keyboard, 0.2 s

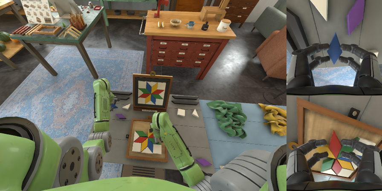R 87 758 192, 0 100 0, 24 0 -97, 32, tips 19 -25 131, 18 23 131, -18 23 132, -18 -24 131. L -244 749 404, 0 100 1, -22 1 -97, 23, tips 19 21 130, 18 -18 131, -18 -18 131, -18 20 131. Base. Camera 800, 0 83 56, 100 0 0

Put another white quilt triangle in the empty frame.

R> d32 r6 w22 e11 z9 thumb 0 -1 0 index 0 1 0 middle 0 1 0 ring 0 -1 0 L> d35 r2 s23 e8 x15 thumb 0 -1 0 index 0 1 0 middle 0 1 0 ring 0 -1 0
